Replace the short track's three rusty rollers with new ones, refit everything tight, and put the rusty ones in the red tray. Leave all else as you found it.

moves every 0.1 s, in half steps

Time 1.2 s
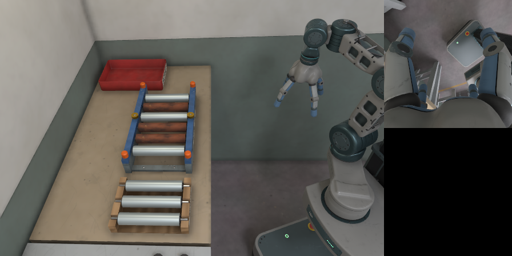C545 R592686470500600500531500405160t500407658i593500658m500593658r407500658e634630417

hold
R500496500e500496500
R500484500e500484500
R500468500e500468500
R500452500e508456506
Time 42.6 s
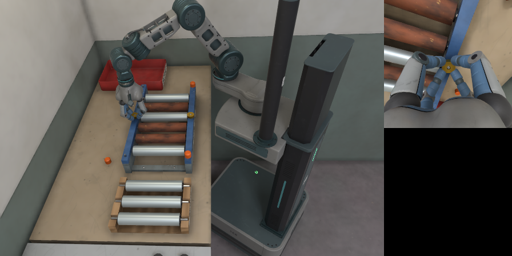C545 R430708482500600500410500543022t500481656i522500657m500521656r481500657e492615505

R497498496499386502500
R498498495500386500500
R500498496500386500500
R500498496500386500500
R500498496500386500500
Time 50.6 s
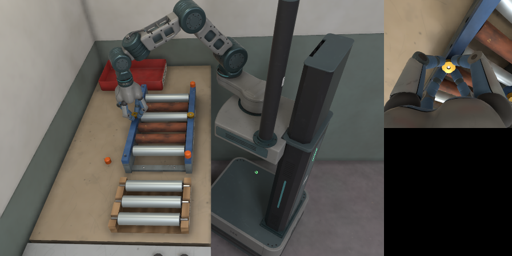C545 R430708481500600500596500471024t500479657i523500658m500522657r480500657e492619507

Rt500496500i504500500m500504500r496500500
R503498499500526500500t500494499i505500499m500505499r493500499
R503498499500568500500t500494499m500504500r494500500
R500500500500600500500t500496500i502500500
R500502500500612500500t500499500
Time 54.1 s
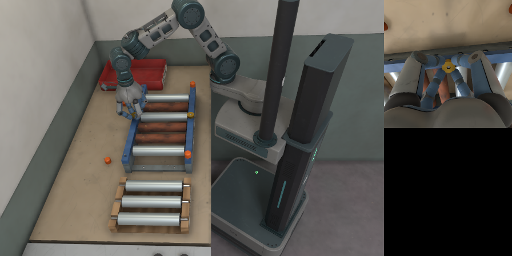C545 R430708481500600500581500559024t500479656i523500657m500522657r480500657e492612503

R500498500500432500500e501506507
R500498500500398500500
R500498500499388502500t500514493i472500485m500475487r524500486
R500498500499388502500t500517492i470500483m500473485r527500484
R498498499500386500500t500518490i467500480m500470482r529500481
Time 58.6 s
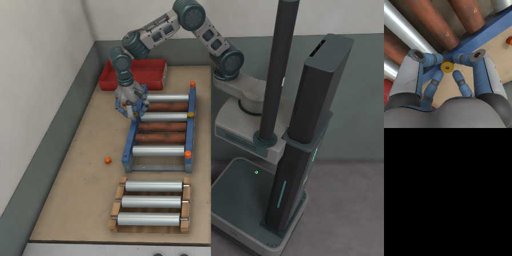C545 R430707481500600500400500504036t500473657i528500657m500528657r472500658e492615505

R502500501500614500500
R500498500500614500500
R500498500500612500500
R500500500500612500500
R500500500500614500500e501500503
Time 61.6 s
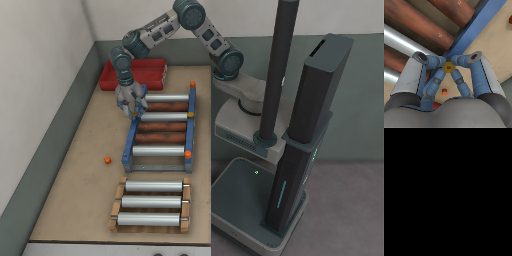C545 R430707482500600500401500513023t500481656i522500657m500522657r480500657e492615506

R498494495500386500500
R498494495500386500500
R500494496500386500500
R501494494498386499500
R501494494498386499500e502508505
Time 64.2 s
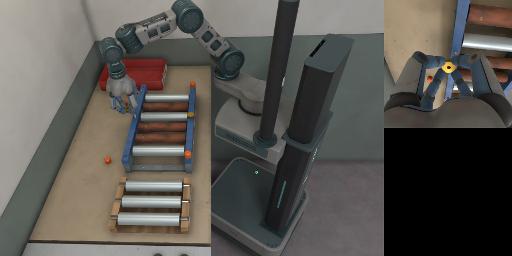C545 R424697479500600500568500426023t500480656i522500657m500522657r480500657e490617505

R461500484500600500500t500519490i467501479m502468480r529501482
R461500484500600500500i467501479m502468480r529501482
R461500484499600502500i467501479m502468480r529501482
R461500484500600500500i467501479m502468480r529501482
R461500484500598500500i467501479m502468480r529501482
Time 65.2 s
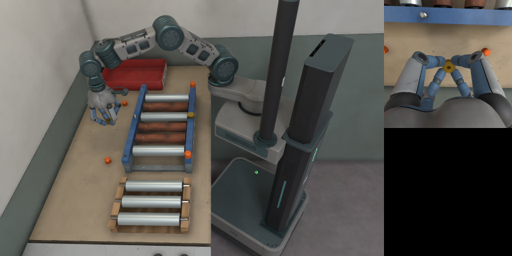C545 R406707471500600500426500432022t500481656i522500657m500522657r480500657e473627494

R500582500500506500500i467501479m503468480r529501482
R501582503i467501479m503468480r529501482e488532503
R502568501i467501479m503468480r529501482
R500548500i467501479m503468480r528501482
R501532498i467501479m503468480r528501482
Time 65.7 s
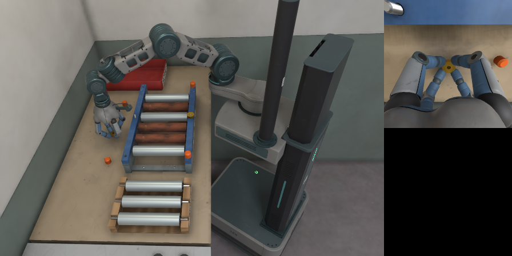C545 R406725471500600500426500433022t500481656i522500657m500522657r480500656e469634494

R500526500t501516492i470501482m503471483r525501485
R500518500t501512494i476501486m503477487r519501489
Rt501512495i475501486m503476487r519501490
R502502501t501512495i475501486m503476487r520501490
Rt501512494i475501486m503476487r520501489
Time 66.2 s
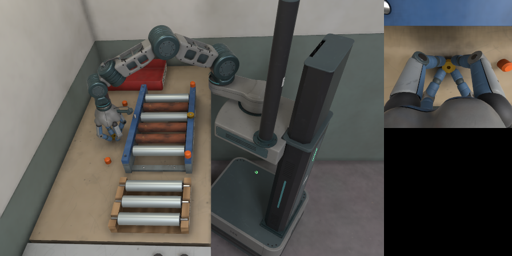C545 R406728471500600500426500433023t500480657i522500657m500522657r480500657e469635493

Rt501512494i475501486m503477487r520501489
Rt501509496i481501491m503482491r515501493
Rt500503499i493500497m501494497r505500498
Rt500499500i501500500m500501500r499500500
Rt500497500i503500500m500503500r497500500
Rt500495500i504500500m500504500r495500500
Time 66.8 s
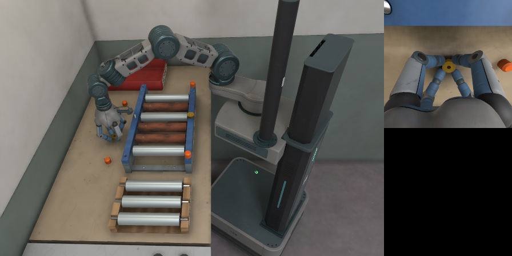C545 R406728472500600500426500433028t500478657i525500658m500525658r478500657e469635493

Rt500490500i508500499m500509500r490500500
Rm500506500r492500500
Rt500495500i504500500
hold
hold
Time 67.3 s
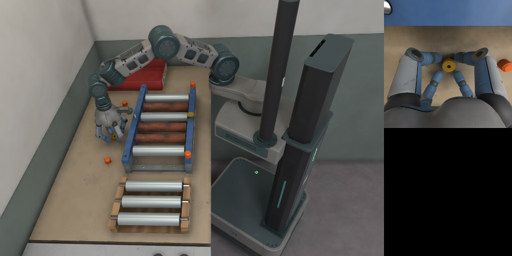C545 R406728472500600500426500433044t500469657i532500658m500532657r469500657e469635493

R500464500
R500428500
R500404500
R502402501500502500500
R505400503500512500500
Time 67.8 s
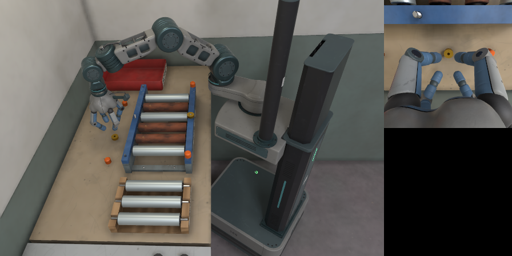C545 R406708472500600500425499434044t500469657i532500658m500532657r469500657e472628494

R515404511501528498500t500497500i503500500m500503500r497500500
R531428523501556498500
R546456533500584500500
R554480541500598500500
R554492541500600500500
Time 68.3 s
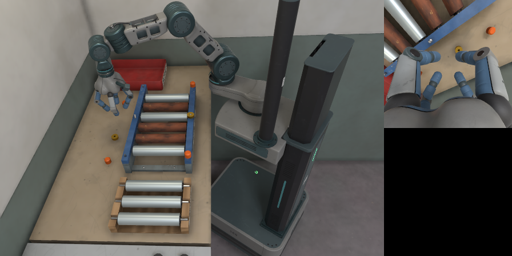C545 R416694479499600500400499493050t500466657i535500658m500534657r466500657e483617499

R555500539499600497500
R555502539499598497500
R553512538501596498500e543480531
R547524536500590500500
R531546523500560500500
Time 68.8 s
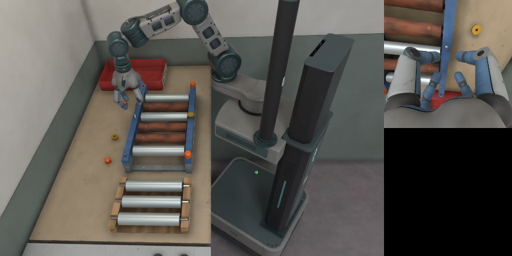C545 R429698489499600500429499570050t500466657i535500658m500534657r466500657e495611507

R515562510498526499500
R504560502
R502544501
R500534500500500500500
R498530499t500504500i495500500m500495500r504500500
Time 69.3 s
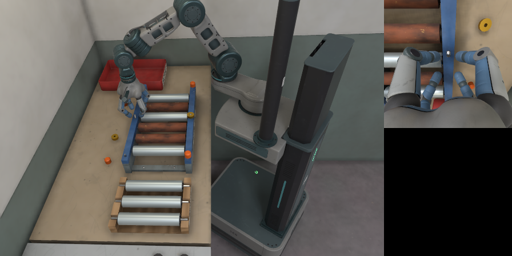C545 R430711489500600500433500574049t500466657i535500658m500534657r466500657e492613507

R498518499
R502506501t500504500i495500500m500495500r504500500
Rt500504500i495500500m500495500r504500500
Rt500504500i495500500m500495500r504500500
Rt500504501i499500500m500501500r504500501
Rt500505498i491500496m500491496r508500497
Rt500515492i474500487m500474487r524500488
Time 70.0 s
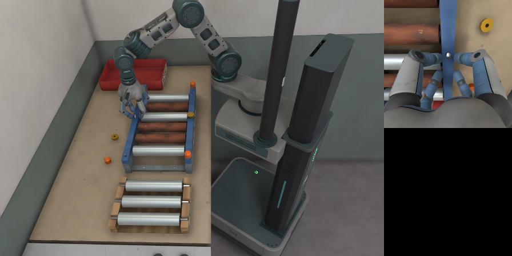C545 R430712489500600500433500574037t500472658i529500658m500529658r472500658e492613507

Rt500525485i460500475m500460475r537500476
Rt500526485i458500473m500459473r539500474
hold
Ri460500473
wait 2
R500484500
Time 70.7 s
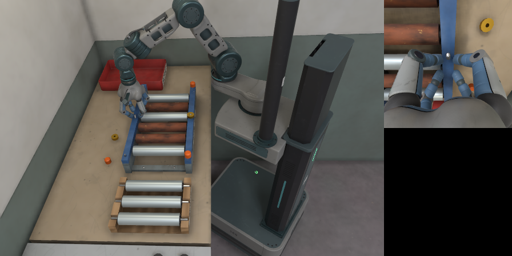C545 R430712489500600500433500574032t500475656i526500657m500526657r475500656e491613507

R500468500
R500460500
R500460500
R500458500
R497456501
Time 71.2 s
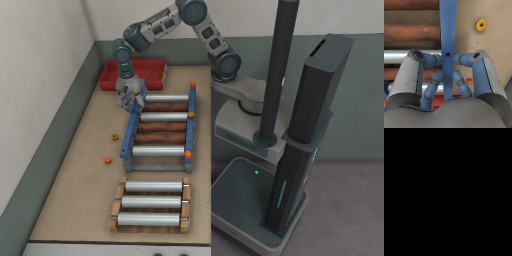C545 R430703489500600500433500574032t500475656i526500657m500526657r475500656e495611508

R478460500
R454466503
R432480503
R419492504
R412500503
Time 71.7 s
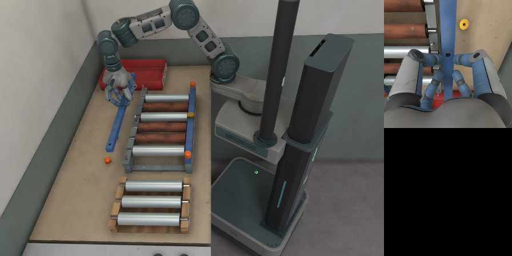C545 R417696490500600500433500574032t500475656i526500657m500526657r475500656e486615505

R410502504
R410502504
R416508505
R441536503
R471564502
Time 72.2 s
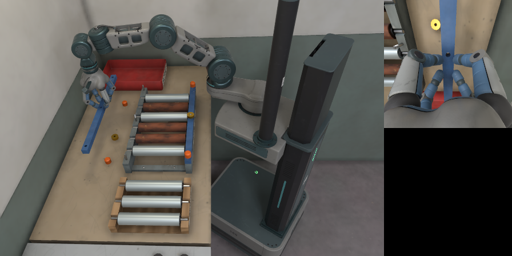C545 R396700491501600500433501574032t500475656i526500657m500526657r475500656e467630500

R489578499
R498580499
R501576498
R502568501
R502550501
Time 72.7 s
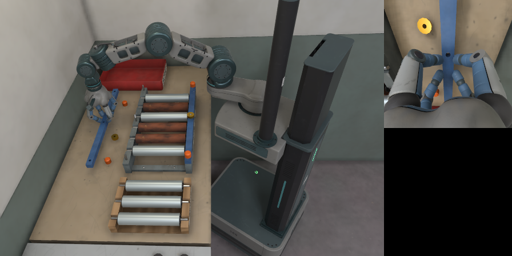C545 R395721491500600500433500574032t500475656i526500657m500526657r475500656e463636500

R502532501e495516506
R502522501
R500518500
R500512500
hold
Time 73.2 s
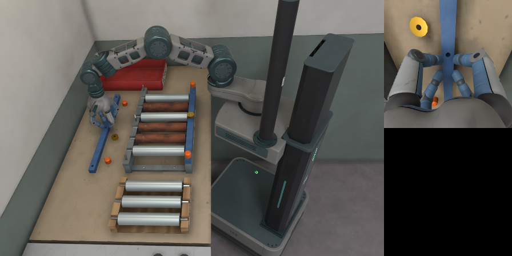C545 R395727491500600500433500574032t500475656i526500657m500526657r475500656e462639501

hold
Rt500524487i460501472m501460473
hold
R500498500
R500502500
R500504500
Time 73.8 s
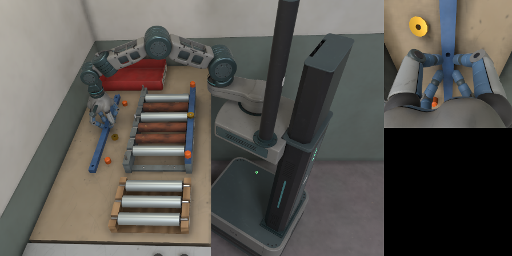C545 R395728491500600500433500574032t500475656i526500657m500526656r475500656e462639501

R500498500
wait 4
Ri460501472m501460473r538501474
R500500500t500519490i466501480m501467480r532501481
Rt500508497i486500494m500486494r513500494
Rt500499500i501500500m500501500r499500500
Rt500497500i503500500m500503500r497500500
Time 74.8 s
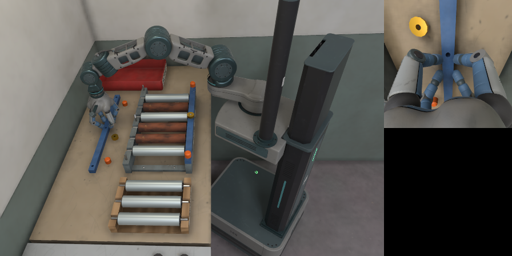C545 R395727491500600500433500574035t500473656i527500657m500527657r473500656e462639501

Rt500496500i504500500m500504500r496500500
Rt500497500
Rt500498500i502500500m500503500r498500500
hold
Rt500499500i503500500m500502500r498500500
Rt500498501m500502500r497500500
R502484501t500497501i503500500
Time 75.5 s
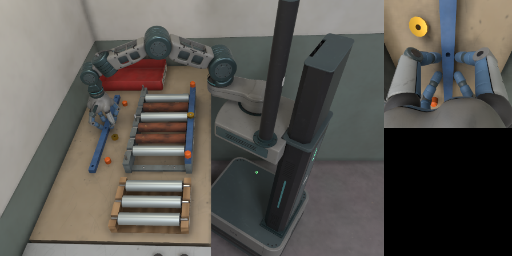C545 R395727491500600500433500574046t500468657i533500657m500533657r468500657e462639501

R500450500m500502500r498500501
R500420500
R500404500
R504400500501496498500r499500500
R513398502501490498500
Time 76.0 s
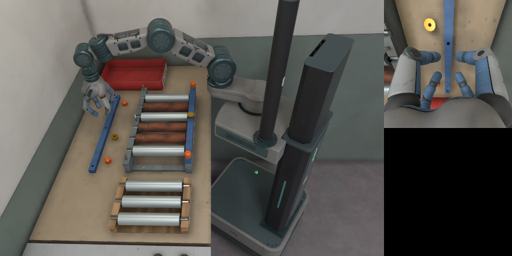C545 R395705491500600500432500573049t500466657i534500657m500535657r466500657e466632500

R536414508500476500500t500489500i510500500m500510500r489500500
R570442515500454500500r490500500
R598468522500434500500
R611486522501424498500
R614498521501422498500
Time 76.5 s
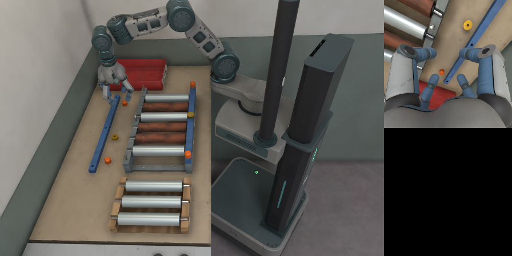C545 R417694495499600500405499530070t500455657i544500657m500544657r456500657e484617507

R615502523499422497500
R615500523499422497500
R615500523499422497500
R614504521501422498500
R613508523501422498500
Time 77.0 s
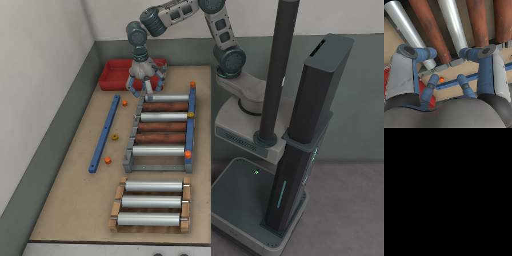C545 R447694501499600500408499460070t500455657i544500657m500544657r456500657e511606517

R599522520499432497500
R571544514499452497500
R541560506501472498500
R519564502501488498500
R505550503
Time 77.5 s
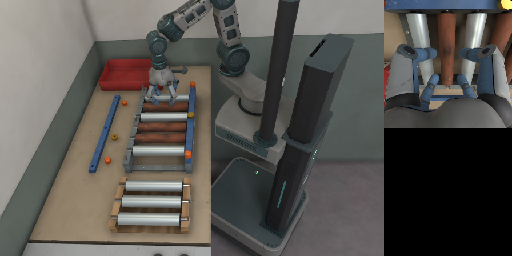C545 R461707504500600500426500433070t500455657i544500657m500544657r456500657e521605521

R499526502
R500506500500500500500
hold
hold
R500516500
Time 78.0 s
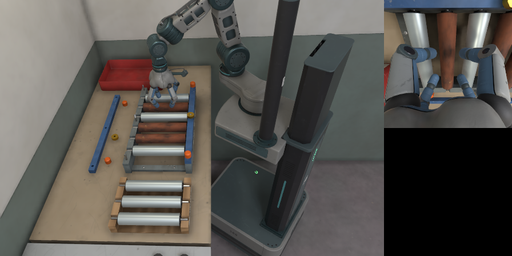C545 R460709504500600500426500433070t500455657i544500657m500544657r456500657e519605521

R502530501
R502536501
R502532501
R500530500e485512499
R500526500
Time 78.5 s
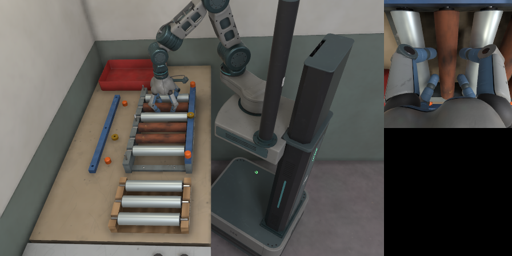C545 R461718504500600500426500433070t500455657i544500657m500544657r456500657e514607520

R502516501
R500506500
hold
Rt500504500i495500500m500496500r505500500
hold
Rt500504500r505500500
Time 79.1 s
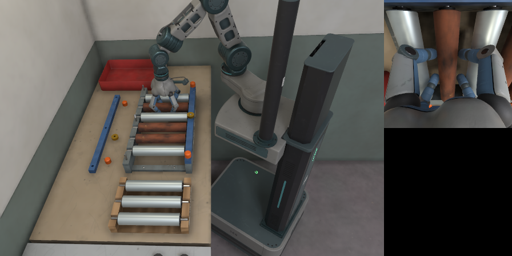C545 R461719504500600500426500433065t500458657i541500657m500542657r458500657e513608520

Rt500499500i496500500m500496500r499500500
Ri496500500m500496500r499500500
Ri501500500
Rt500504499i494500498m500495499r507500498
Rt500514496i479500493m500481493r522500493
Rt500523492i466500485m500468486r535500485
Rt500523491i464500483m500465483r537500483
